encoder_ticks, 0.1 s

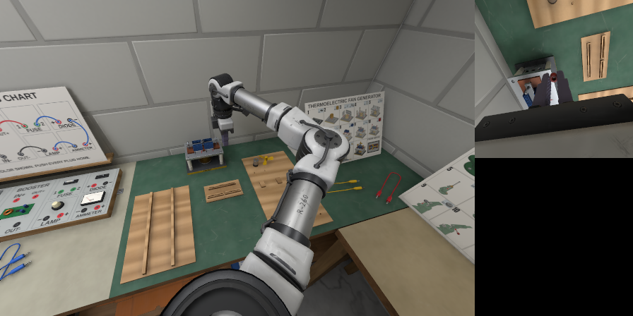R joints 47 99 -86 84 -81 95 -60, 813 -48 150, 0 0 -100, -99 -13 0, 13. Torso joints 660. Base. Camera 252 -13 590, 72 -11 -69, -15 -99 0
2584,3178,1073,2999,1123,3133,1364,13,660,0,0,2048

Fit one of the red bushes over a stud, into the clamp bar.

2498,3195,1074,2946,1133,3144,1399,7,660,0,0,2048
